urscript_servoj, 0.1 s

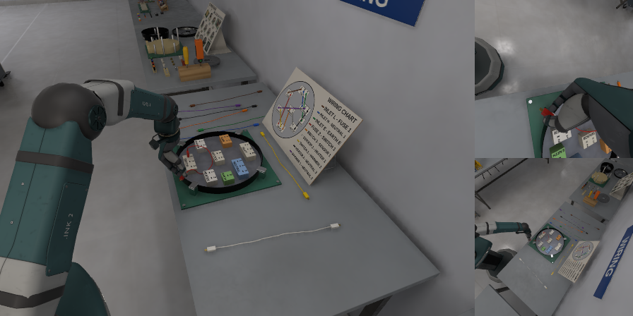R joints -46 43 82 52 -67, 465 389 128, 28 -51 -81, -29 76 -58, 2, tips 15 34 124, 16 58 125, 7 44 66. Torso joints 625. Base. Camera 244 -273 766, 42 64 -65, 83 -55 0
servoj([-0.8104, 0.7439, 1.4257, 0.9005, -1.1657])
rq_move(249)
set_thumb([0.015, 0.034, 0.124])
set_index([0.016, 0.058, 0.125])
set_middle([0.007, 0.044, 0.066])
set_torso([0.625])
set_base([0.000, 0.000, 0.0000])

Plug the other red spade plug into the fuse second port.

servoj([-0.8102, 0.7076, 1.4852, 0.7844, -0.9552])
rq_move(255)
set_thumb([0.016, 0.039, 0.123])
set_index([0.017, 0.053, 0.124])
set_middle([0.007, 0.044, 0.065])
set_base([0.000, 0.000, -0.0001])
